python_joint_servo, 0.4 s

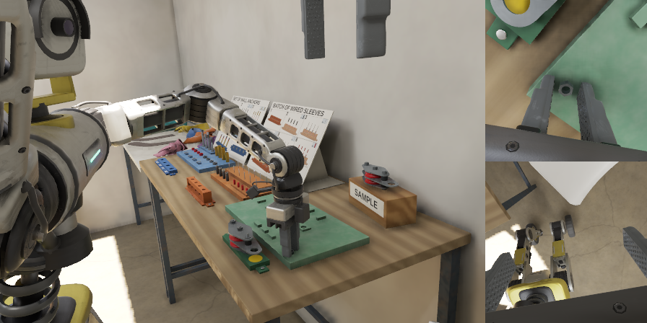R joints -23 147 50 77 -41 108 -148, 398 -243 1310, 0 0 -100, 0 -100 0, 110. L joints 97 35 -119 95 -86 65 10, 458 168 872, 0 0 -100, 74 68 0, 25. Torso joints 428. Base. Camera 246 -583 1308, 15 95 -27, 98 -18 -9
right.servo_j([-0.399, 2.562, 0.872, 1.337, -0.714, 1.887, -2.590])
right.gripper.move(0.110)
left.servo_j([1.684, 0.611, -2.068, 1.660, -1.509, 1.137, 0.182])
left.gripper.move(0.025)
torso.move(0.428)
base.move(0.000, 0.000, 0.000)

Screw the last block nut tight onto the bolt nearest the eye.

left.servo_j([1.682, 0.610, -2.069, 1.659, -1.511, 1.135, 0.184])
left.gripper.move(0.000)
